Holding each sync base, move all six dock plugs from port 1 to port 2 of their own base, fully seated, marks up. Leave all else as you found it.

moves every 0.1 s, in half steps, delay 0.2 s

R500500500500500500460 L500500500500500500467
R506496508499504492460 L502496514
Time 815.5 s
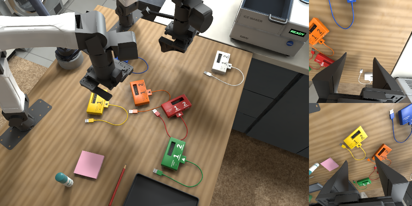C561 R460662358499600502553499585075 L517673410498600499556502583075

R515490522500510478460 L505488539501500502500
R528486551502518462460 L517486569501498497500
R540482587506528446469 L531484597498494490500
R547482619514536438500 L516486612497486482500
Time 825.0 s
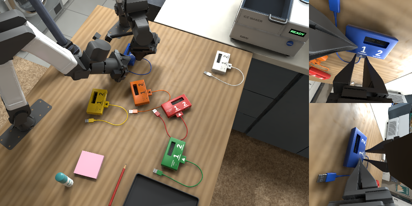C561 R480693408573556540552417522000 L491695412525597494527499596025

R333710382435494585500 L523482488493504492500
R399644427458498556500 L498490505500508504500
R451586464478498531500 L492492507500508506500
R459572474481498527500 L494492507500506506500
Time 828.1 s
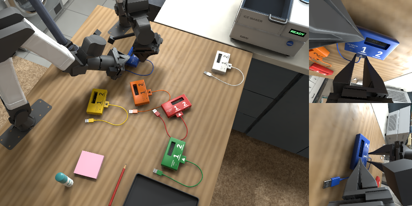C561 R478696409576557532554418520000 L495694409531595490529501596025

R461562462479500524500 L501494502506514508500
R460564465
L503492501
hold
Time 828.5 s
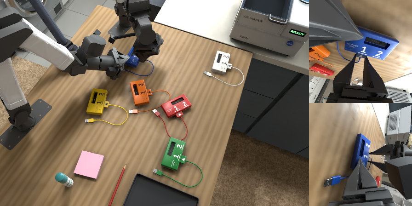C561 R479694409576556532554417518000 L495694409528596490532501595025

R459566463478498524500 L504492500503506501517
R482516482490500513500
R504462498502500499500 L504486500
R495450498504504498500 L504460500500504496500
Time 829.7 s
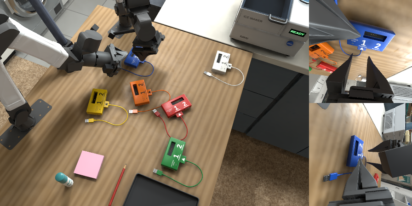C561 R478686410578554532554416510000 L495689409529595489540499592042

hold
hold
R523500508506498493500 L498522490498502501500
R541496516511496489500 L495534476493498503500
R535524507507494495500 L490548480495498504500
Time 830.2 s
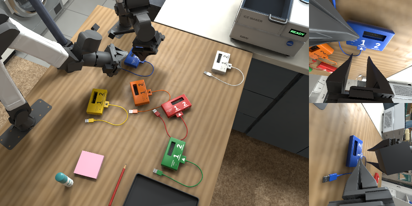C561 R478686410579553531554416508000 L495690409529595489541498591042

R517550499501492502500 L484556493500498506500
R504546498499492503500 L482550503503498507500
R496538502499494503500 L483536507503498507460
R487538495494496507500 L486524503500500506460
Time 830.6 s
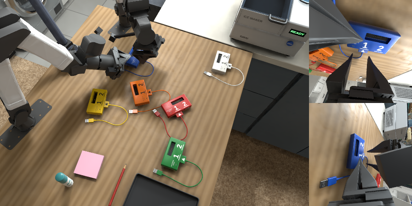C561 R481691409578554531554416507000 L495693408529595489540498592042

R478552483486498512500 L489514500500500504472
R468570474478498520500
R461584468474500526500
R460588467472500527500
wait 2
R392666425448492558500 L530490468486496486500
R326734387428484588500 L569466437474490468500
R276768365417478608500 L608444410460484449500
R251778356412474618500 L624432397454482441500
R295748374422482601500 L581460434474490468500
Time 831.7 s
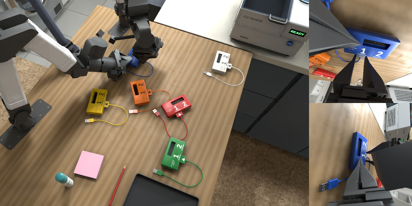C561 R481694409578555532555417509000 L494696409529595491539497592025

R358702400438490575500 L515494485497502503500
R412636432458496550500 L464514528515510526500
R455586458475500530500 L449528545522512532500
R461578462478500526500
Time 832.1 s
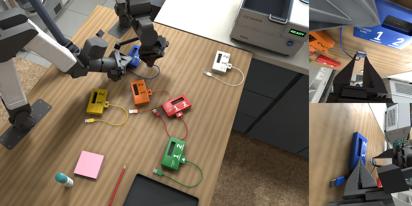C561 R480695409577556532556418510000 L503692401541589482535502594025

R459580463
R455582464476498527500 L482512520
hold
hold
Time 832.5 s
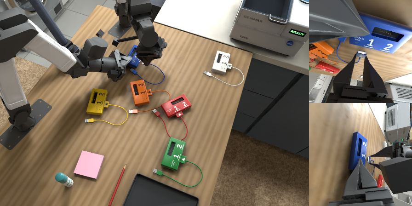C561 R482693409578554532555417508000 L498694405532594487538500592025

hold
hold
R479530485487498512500 L496506521504502505500
R500484504496498502500 L499502529502502504500
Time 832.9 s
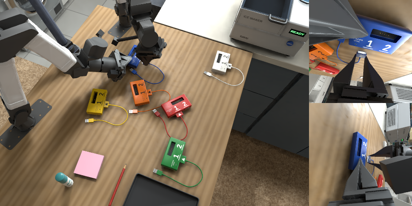C561 R482693409578554532555417508000 L498694405530594487539500592025

R504488520496500502500 L500504548503502503500
R507500534494502502500 L500506563506504504500
R516502550499502498500 L499504565
R522504558502502495500 L497506562506504504500
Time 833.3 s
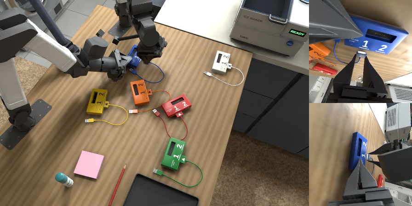C561 R482693410578554532555417508000 L498695408530595488538499592025

R512528534499504498500 L493508552
R500544506497506503500 L493506540
R494544490493506505500
R485556480487504512500
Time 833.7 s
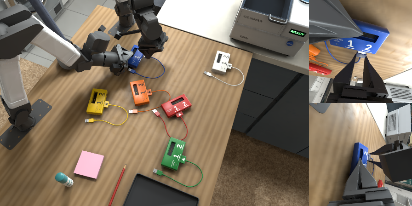C561 R483693416578554533554416509000 L500695415531594489538498592025

R476576467480502519500 L490502517502504506500
R467594455472502527500
R466596453470502527500
R462596455
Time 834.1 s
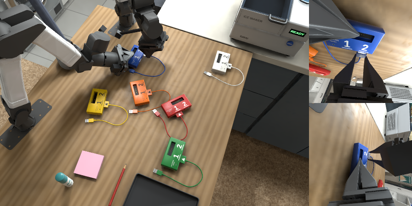C561 R483694416578553532553416508000 L500696416531595490539498592025

R463596457
hold
R460598456 L491504515
R452616442464502534500 L491506515505496507500
R443634430458502539500 L491508515507490506500
R442638427
L491508515507490508500
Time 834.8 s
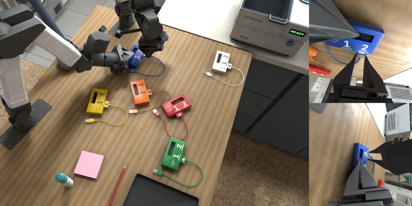C561 R484694416578553532553416509000 L500696416531595489539498592025

L482510520511494511500
R443634430 L476512527512496514500
R455614438465504531500 L476510525
R468596448472504527500
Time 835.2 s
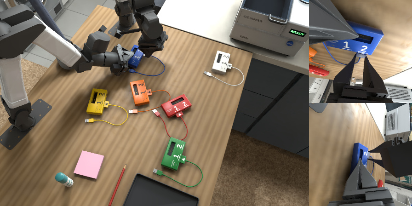C561 R484694416578553532554416509000 L499696417530595491537497593025

R471592451473504524500
R471592451
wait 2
R435648416453502543500 L470506506498506516500
R398698384434502561500 L461502490489512520500
R369732355419502576500 L456500494494510522500
R340762326406502588500 L451500507505508524500
R318780298395504597500 L442506526510508530500
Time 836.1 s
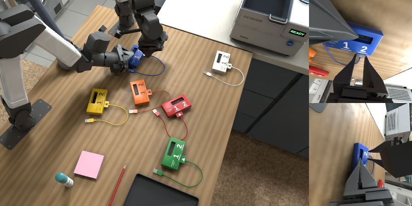C561 R484694416578553532553416509000 L499696417529595491537498593025

R299796269383506606500 L422512552517510541500
R301798242375514607500 L387508598539510558500
R311794217367524604500 L351502643561508575500
R323784205367532598500 L320494669569508590500
R336778200366536594500 L299488684571508600500
R338776199366538594500 L296484687576506601500
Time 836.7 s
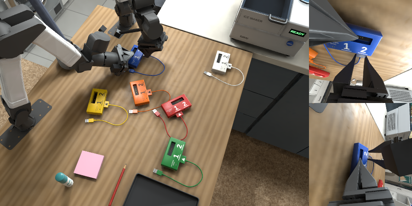C561 R483697414577556530555417512000 L498696418526596492539497592025

R341772211371536592500 L311482677573506593500
R351752267390522586500 L374494619549504562500
R370720335416508575500 L441504557523504530500
R415652403448502552500 L485500517507502508500
R457590459473500528500 L516492491498500494500
R466582469478498524500 L521490487495500493500
R464586465
L516492491498502494500
hold
R453608448468500533500 L507494497499502498500
R403684384435504559500 L473500528514504514500
R346764308399508587500 L430506567530506535500
R311802238374516604500 L375504616545508562500
R289822185354524614500 L329496658559510586500
R294818161348532614500 L314488673568506593500
R308808153346538609500 L309482682574504595500
R310798152347540606500 L304480682574504597500
R312794166353536606500 L312484670568506591500
R320778230376524598500 L367496619548506565500
R338746305406510586500 L430504561525504535500
R391670382442502558500 L475500523510502513500
R444596447472500531500 L507494497498500496500
R458578461479498524500 L514494492498500494500
R461582462478498524500 L514494492498500494500
R459586458 L511494495
R456592455474500526500
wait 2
R396688383437502558500 L468502533515504515500
R338772309402506588500 L423508570531506535500
R304810243375514605500 L362504621548508565500
R282830189355524616500 L310498664563508591500
R293822170349532612500 L298492678572506596500
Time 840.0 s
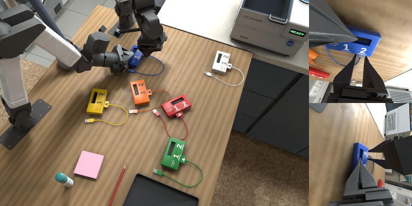C561 R483696415578555531554417511000 L497696418525596492540497592025

R306810158347538608500 L297486680576504596500
R309804159349540605500 L295484681574504597500
R309800170353536606500 L306486670568504593500
R312788225371524602500 L359496625549504566500
R326764292396510594500 L418504570526504537500
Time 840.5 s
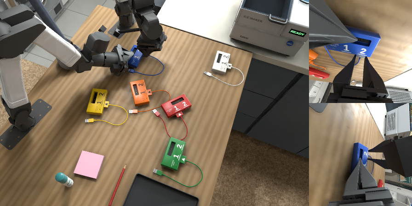C561 R483698414578556529555417512000 L496696419524597493540496592025

R377692369432504567500 L466498529510502513500
R430618436464500539500 L502490499498500496500
R450588456475500528500 L508488494497500493500
R459582463478498524500 L508488494
R458590461
L504490498498502496500
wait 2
R436622449466496538500 L518484486494500490500
R419646440458492545500 L532480474487498484500
R414652438457492548500 L534478471487496484500
R420644442460492545500 L532478474
R448602458472496531500 L515484485493500492500
R477558475483500518500 L501488497497502499500
R483550479486500514500 L497490499500502500500
R483548479
L497490499
hold
R484544481488500513500 L500490500500500500517
R494510490494500507500
R501478497500500500500 L500486500
R491476493500502500500 L501462497497500499500
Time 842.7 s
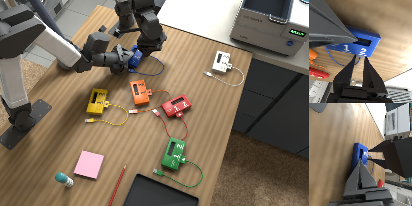C561 R484694416579553532553416508000 L497696417526596492538498592029

R480478489497502503500 L504430498
R485456491496498506500 L499390503495500498500
R495440493491492510500 L491360515
R500444496484486519500 L475356545497500497500
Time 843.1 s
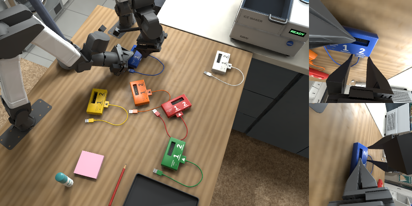C561 R483692416579553533553416508000 L497695418526596493538497592042

R505454502477482529500 L456372587504498500500
R504484500470478538500 L435408631515498505500
R491526495463476547500 L418444659523498508500
R476548488458476552500 L418468663
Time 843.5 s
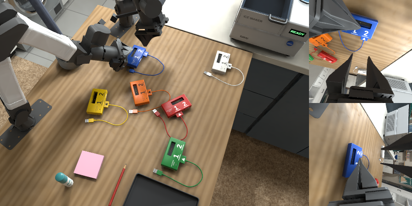C561 R484685416575557532557418512000 L497675418530594484538503592042

R470560484460478551500 L424486652
R465562484465480547500 L439506626519496505500
R465554482471484540500 L454522599
R472542484 L472522568
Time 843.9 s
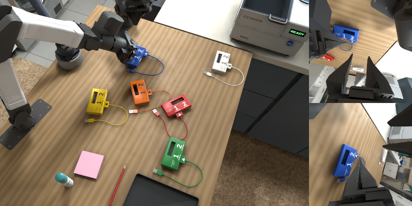C561 R488682417564570530565429526000 L488666436529595485539502592042

hold
hold
hold
hold
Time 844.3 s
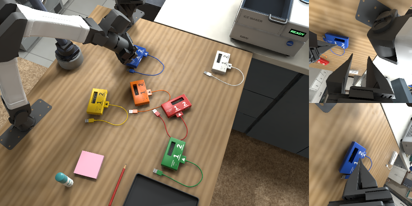C561 R485686416553581526573441535000 L483668446527596491539498592042

hold
hold
R500524504503494501500
R501538508505494496500
R496554506506492498500
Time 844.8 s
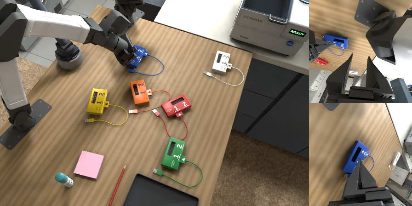C561 R483687415551582525574443537000 L483668447526596491538498592042

R488572498501494502500
R478580488495494509500
R472572484492494512500
R461546490491496510500
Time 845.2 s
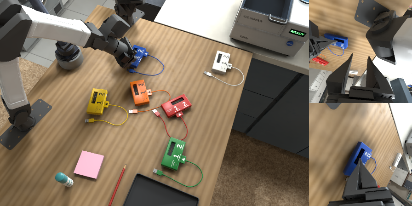C561 R483693415551582526573442537000 L483668447526596491538498592042

R443532493
R428530497
R412530501
R399532507
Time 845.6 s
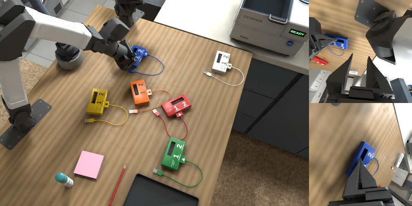C561 R482694416552581526572441537000 L483668447526596491538498592042

R398532505
R408532501
R423530497490500513500
R446520496495500509500
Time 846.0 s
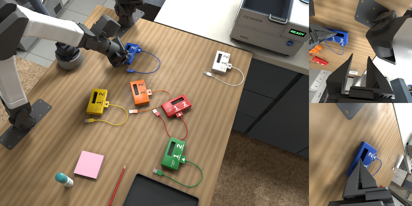C561 R474694419552581527572441538000 L483668447526596491538498592042

R471504497497502503500
R491476499501500502500
R507446501504498500500
R509422501504496500500
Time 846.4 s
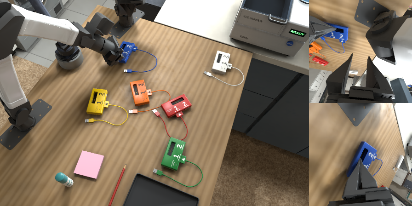C561 R471694420553581526572441537000 L483668447526596491538498592042

R510404503
R507408506
hold
hold
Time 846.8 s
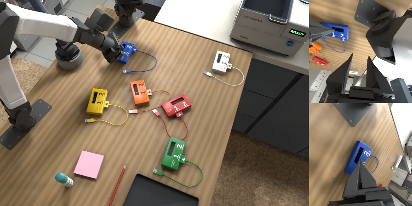C561 R472688420553581527572441536000 L483668447526596491538498592042

hold
hold
hold
hold
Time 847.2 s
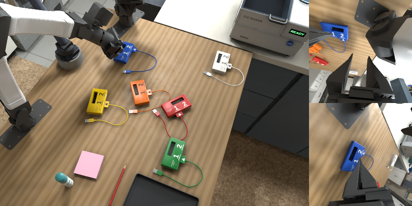C561 R472683420553580527572440536000 L483668447526596491538498592042

R500478500
R502476499 L500506511504496500460
R509464496505496496500 L507494495493492503460
R522452491508496493500 L521482476479484506470
R540450475512498487500 L550476458470474510500
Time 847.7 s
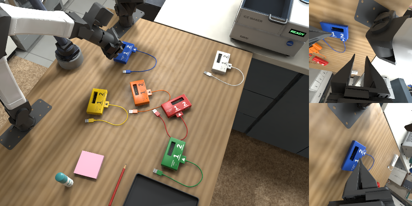C561 R472684420552581527572441537000 L483668447526596491538498592019

R557454459514498481500 L583472440461470511500
R572474449514498481500 L616472424459472510500
R577502445 L640478415459478510500
R576512443511494485500 L653486409459480506500
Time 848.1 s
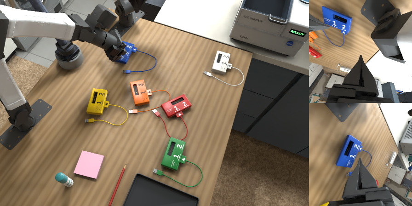C561 R477681415555579528571438534000 L489666445523597490517506598000

R578506448512492482500 L659492407460480501500
R590492457514492477500 L661494408462478496500
R599476462515490472500 L662498410464478497500
R600474459515490472500 L664498415465476495500
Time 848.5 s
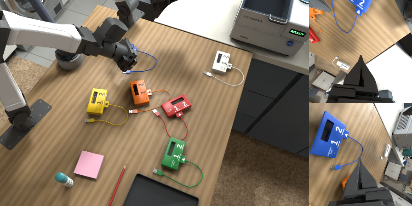C561 R489680405562573529567432528000 L508666436517597481500519598000

R599472457515490472500 L668500420465472495500
R600472455516492470500 L667506427465470495500
R600472455516492470500 L663512429466470497500
R598478454514492471500 L661520430467468498500
